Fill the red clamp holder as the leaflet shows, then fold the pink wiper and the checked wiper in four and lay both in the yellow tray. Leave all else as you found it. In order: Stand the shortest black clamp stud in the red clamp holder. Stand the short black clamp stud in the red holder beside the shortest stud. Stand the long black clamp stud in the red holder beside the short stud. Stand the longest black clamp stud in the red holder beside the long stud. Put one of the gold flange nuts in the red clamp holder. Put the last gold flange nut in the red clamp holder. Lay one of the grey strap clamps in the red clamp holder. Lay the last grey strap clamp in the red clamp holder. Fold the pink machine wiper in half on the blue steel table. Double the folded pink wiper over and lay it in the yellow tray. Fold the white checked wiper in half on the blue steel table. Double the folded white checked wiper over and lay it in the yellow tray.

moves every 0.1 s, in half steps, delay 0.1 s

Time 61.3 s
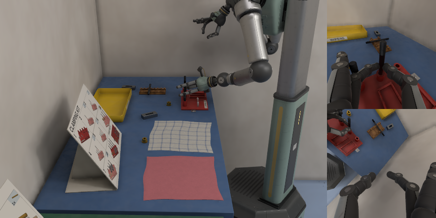C526 R554635782440580506437449559024t500478645i523603629m500520647r477600631e649656782 L523696727417533546549502587004t500511644i523416643m500489646r477413641e600639629

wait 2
Lt500487494i500498499m500521490
Lt500497499i500499500m500505498r500499500
L503498500498500501500t500501500m500499500
hold
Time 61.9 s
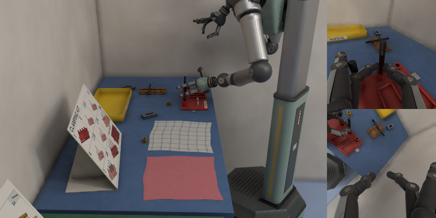C526 R554635782440580506438449559024t500478645i523603629m500520647r477600631e649656782 L523696727418533546549501587005t500512644i523415643m500489646r477413641e600639629

Lt500501500i500501500
Li500501501m500500499
Lt500504500i500498499m500497500r500498499
Lt500509500i500491494m500492500r500493495
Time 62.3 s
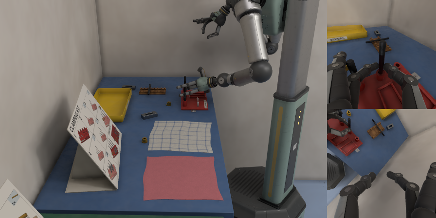C526 R554635782440580506438449559024t500478645i523603629m500520647r477600631e649656782 L523696727417533546549502587008t500513645i523416643m500487646r477412641e600639629

Li500491494r500490492
Lt500506500i500488491m500496500r500491493
Lr500491493
Lt500501500i500494495
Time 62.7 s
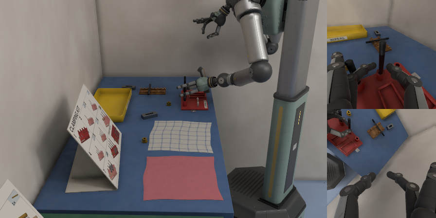C526 R554635782440580506438449559024t500478645i523603629m500520647r477600631e649656782 L523696727417533546549502587023t500521645i523408638m500480646r477406637e600639629

Li500496497
Li500496497r500497497
Li500493494
L503498497i500496496r500498498
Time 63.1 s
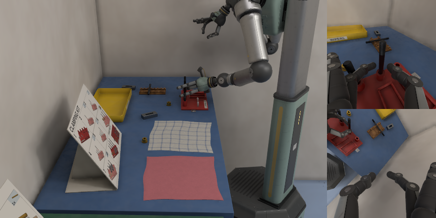C526 R554635782440580506438449559024t500478645i523603629m500520647r477600631e649656782 L523696727417533546549502587024t500522645i523402634m500480646r477399631e600639629

L507494496i500497497r500496497
L521486490
L526478488t500498500m500502500r500498498
L507472496492504499500t500497499i500501501m500505499r500501500
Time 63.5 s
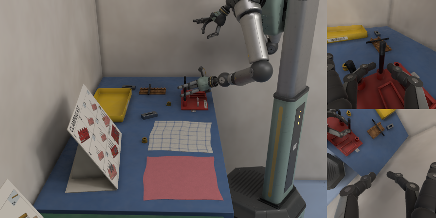C526 R554635782440580506437449559024t500478645i523603629m500520647r477600631e649656782 L525694726417533546549502587024t500522645i523398629m500480646r477398630e601638628

L476468513483506499500t500499500i500499500m500500501r500500499e468500494
L446468529477510498500t500499500m500502500r500499500
L426464540472512498500m500499500
L421456543467514499500
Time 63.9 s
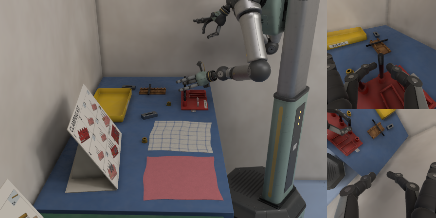C526 R554635782440580506438449559024t500478645i523603629m500520647r477600631e649655782 L520688728420538546553511584020t500520645i523397629m500482647r477398629e596638627

L425452539467514499500
L434452534467514499500
L440458529466514501500e427514532
L449470524467512499500
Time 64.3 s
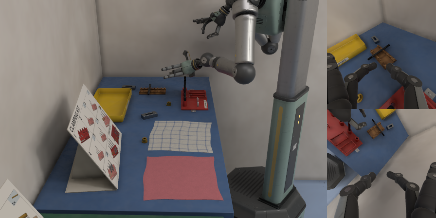C526 R554635782440580506438449559024t500478645i523603629m500520647r477600631e649655782 L503679737424550542561530573020t500520645i523398630m500482646r477397629e582642633

L456486520470508497500
L467512521475506493500
L476534524476504491500
L477552528474502488500
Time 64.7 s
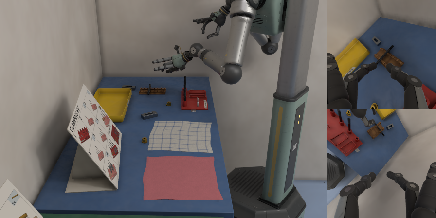C526 R554635782440580506437449559024t500478645i523603629m500520647r477600631e649655782 L493677742429561535567544560020t500520645i523398630m500482646r477397629e570646641

L475558532471502485500
L474548531468504485500
L471532525467506484500
L472520519467508484500
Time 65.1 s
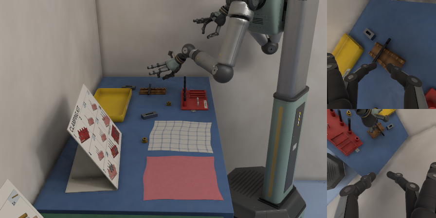C526 R554635782440580506438449559024t500478645i523603629m500520647r477600631e649655782 L487689748436574522573549548020t500520645i523398630m500482646r477397629e562649656

L470512518470508484500
L472512517470508484500
L472512517470508481500
L475512517472510480500
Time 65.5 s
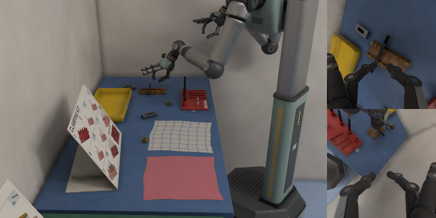C526 R554635782440580506438449559024t500478645i523603629m500520647r477600631e649655782 L480694752447585506581549532020t500520645i523398630m500482646r477397629e553649670

L478510514473510478500
L478506511473510478500
L481502509475510477500
L481500506476512476500
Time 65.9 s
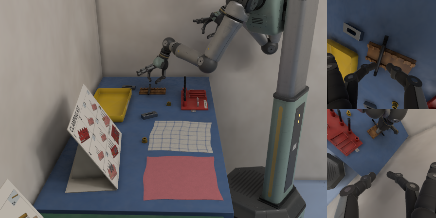C526 R554635782440580506438449559024t500478645i523603629m500520647r477600631e649655782 L475697755461592490590540516020t500520645i523398630m500482646r477397629e547647686

L484498503476512476500
L489494502478512474500
L494492502482510479500
L500492503489506488500
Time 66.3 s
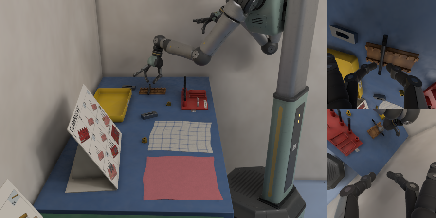C526 R554635782440580506438449559024t500478645i523603629m500520647r477600631e650655782 L471697755478595476597523502020t500520645i523398630m500482646r477397629e541641699

hold
hold
hold
hold
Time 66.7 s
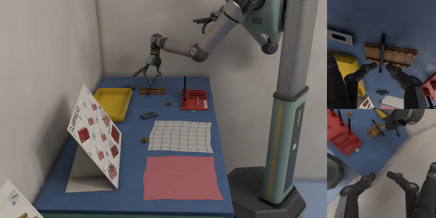C526 R554635782440580506438449559024t500478645i523603629m500520647r477600631e650655782 L471696756483594472598517498020t500520645i523398630m500482646r477397629e540639703

hold
L499516493
L497530487503498500500
L495534486
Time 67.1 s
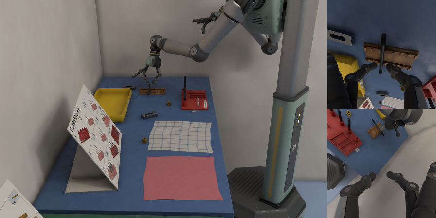C526 R554635782440580506438449559024t500478645i523603629m500520647r477600631e650655782 L471699755483594472598518498020t500520645i523398630m500482646r477397629e540640702

L495530488
L496530490
L498524491
L499514493
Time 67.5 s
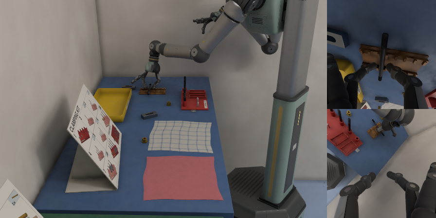C526 R554635782440580506438449559024t500478645i523603629m500520647r477600631e650655782 L470706752483595473598517499020t500520645i523398630m500482646r477397629e541640702

L500506497
L502500499
hold
Lt500499500i500499499m500501500
Lt500496500m500504500
